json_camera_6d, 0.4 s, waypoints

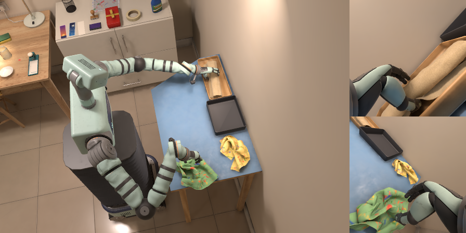R 81 220 1581, -8 54 84, 98 -11 17, 40, tips 13 13 105, 18 66 105, 3 66 106. L 242 -249 1990, 52 37 77, -83 41 37, 51, tips 12 -8 104, 18 -71 106, 3 -71 105. Base. Camera 1616, -9 -52 -85
{"right": {"position": [0.081, 0.220, 1.581], "rotation": [-0.184, -0.833, 0.522, 0.980, -0.113, 0.165], "gripper": 0.040, "thumb": [0.013, 0.013, 0.105], "index": [0.018, 0.066, 0.105], "middle": [0.003, 0.066, 0.106]}, "left": {"position": [0.242, -0.249, 1.990], "rotation": [0.178, 0.832, -0.525, -0.834, 0.411, 0.369], "gripper": 0.051, "thumb": [0.012, -0.008, 0.104], "index": [0.018, -0.071, 0.106], "middle": [0.003, -0.071, 0.105]}, "base": [0.000, 0.000, 0.000]}

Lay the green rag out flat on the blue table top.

{"right": {"position": [0.081, 0.220, 1.581], "rotation": [-0.184, -0.833, 0.521, 0.980, -0.113, 0.165], "gripper": 0.040, "thumb": [0.013, 0.013, 0.104], "index": [0.018, 0.066, 0.105], "middle": [0.003, 0.065, 0.106]}, "left": {"position": [0.233, -0.251, 1.983], "rotation": [0.177, 0.831, -0.527, -0.848, 0.401, 0.347], "gripper": 0.051, "thumb": [0.012, -0.008, 0.104], "index": [0.018, -0.070, 0.106], "middle": [0.003, -0.071, 0.105]}, "base": [0.000, 0.000, 0.000]}
